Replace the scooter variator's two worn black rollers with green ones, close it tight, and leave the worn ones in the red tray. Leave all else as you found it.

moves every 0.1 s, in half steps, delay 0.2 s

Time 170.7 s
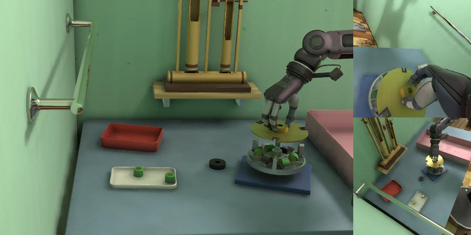C521 R565610539500600500412500453030t513518604i520560605m505561605r492534548l482534544e645557529

R529534615502548499500
R524560596502540499500e484504505
R515590564502528499500r499501499
R506600532503514501500
R502592511
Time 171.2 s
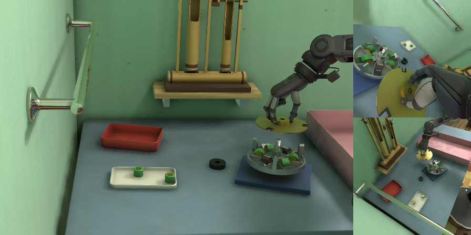C521 R571622565500600499401500488030t513518605i521560605m505561605r492535547l482535543e643560530

R500568500503502501500
R501546497
R501524497
R501510497
hold
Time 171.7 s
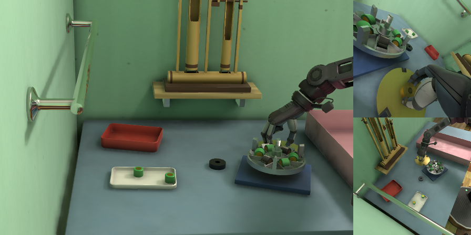C521 R572638566500600500400500491030t513518605i521560605m505561605r491536547l482535543e639564532

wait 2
Rt501516496i499492498m500492497
Rt500506499i499497499m500497499
Rt500499500i500501500m500501500
Rt500497500i500503500m500503500
Rt500496500i500505500m500505500
Rt500495500i500506500m500506500r500499503l500500502
Rt500497500m500503500l500499503
